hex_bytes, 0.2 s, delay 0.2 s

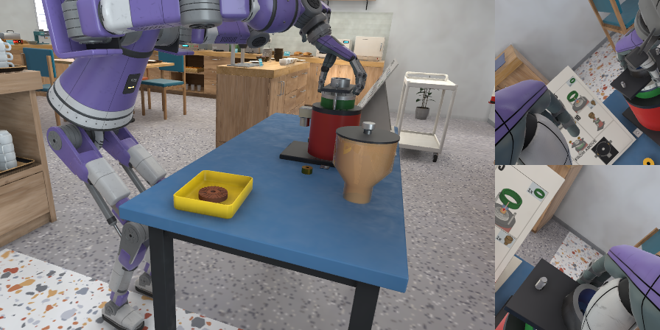R 252 120 952, 2 100 -3, 92 -3 -38, 82, tips 16 -1 125, 21 96 126, 4 96 125, -12 93 122. L 209 -5 1170, 0 100 0, -83 0 56, 28, tips 16 -17 124, 15 -77 125, 6 -44 74, -10 -40 66. Base. Camera 1057, 1 34 94, 100 -4 0

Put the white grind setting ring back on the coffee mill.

8008008008008008001F38007B28008018348007FF82780080181C8008267C09367FF8527E370C806889801800768801800800800800800800800800800
